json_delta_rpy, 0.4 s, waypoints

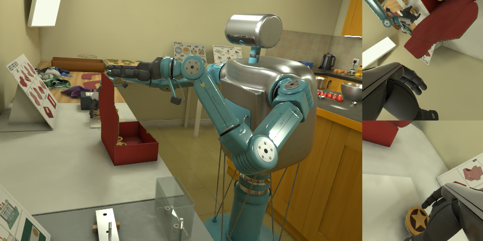R 674 -405 29, 0 0 -100, 82 58 0, 45, tips 15 5 125, 15 88 126, 6 43 74. L 680 153 330, 100 6 0, -6 99 14, 45, tips 15 -17 124, 21 -77 125, 4 -77 125. Base. Camera 784 923 458, -36 -88 -31, -93 35 10

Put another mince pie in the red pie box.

{"right": {"position": {"x": 0.0, "y": -0.1, "z": 0.1}, "grip": 0.19, "thumb": {"thumb_x": 0.0, "thumb_y": 9.6, "thumb_z": 0.1}, "index": {"index_x": 0.0, "index_y": -13.5, "index_z": 0.1}, "middle": {"middle_x": 0.0, "middle_y": 0.3, "middle_z": -0.4}}, "left": {"position": {"x": 0.1, "y": -0.1, "z": -0.4}, "thumb": {"thumb_x": 0.1, "thumb_y": 0.3, "thumb_z": 0.0}, "index": {"index_x": -0.3, "index_y": -0.1, "index_z": 0.0}, "middle": {"middle_x": 0.0, "middle_y": -0.1, "middle_z": 0.0}}, "base": {"forward": -0.1, "left": 0.2, "turn_left": 0.0}}
